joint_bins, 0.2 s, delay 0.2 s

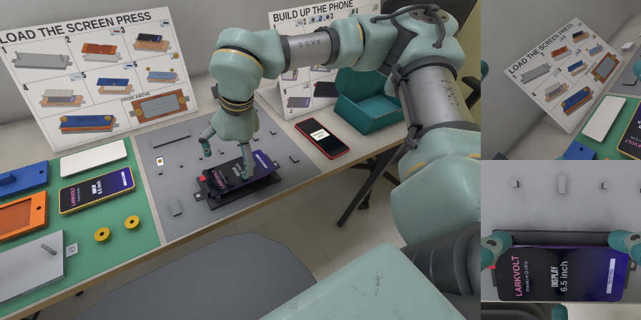R joints 99 46 -95 124 -123 104 -16, 433 -191 876, 11 0 -99, -48 -87 -6, 103, tips 0 -60 147, 52 28 147, -52 29 146. L joints 21 83 -19 126 -74 11 -116, 503 277 1047, 75 -66 -6, -66 -75 -1, 142, tips 0 82 147, 71 -41 147, -71 -41 147. Torso joints 254. Base. Head -27 49. Camera 94 -34 1286, 58 -30 -76, -45 -89 0

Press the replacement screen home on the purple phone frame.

128 129 125 138 111 127 139 186 128 128 128 128 128 128 128 128 128 128 128 128 128 128 128 128 255 128 128 128 128 128 128 128 128 128 128 128 128 128 128 128
